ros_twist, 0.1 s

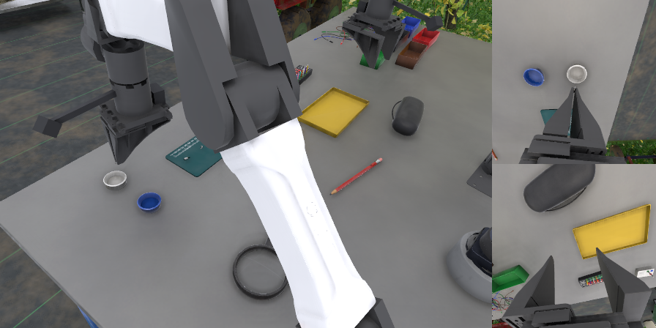R 398 -298 127, 0 0 -100, -4 100 0, 75. L 526 330 59, 2 -1 -100, 100 -5 2, 4. Camera 82 476 448, 51 -54 -67, -68 -73 7

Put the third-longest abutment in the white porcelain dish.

right_twist: {linear: {x: 0.000, y: 0.000, z: 0.000}, angular: {x: 0.00, y: 0.00, z: 0.00}}
right_gripper: {position: 0.075}
left_twist: {linear: {x: 0.011, y: 0.032, z: -0.043}, angular: {x: 0.00, y: 0.00, z: 0.00}}
left_gripper: {position: 0.000}
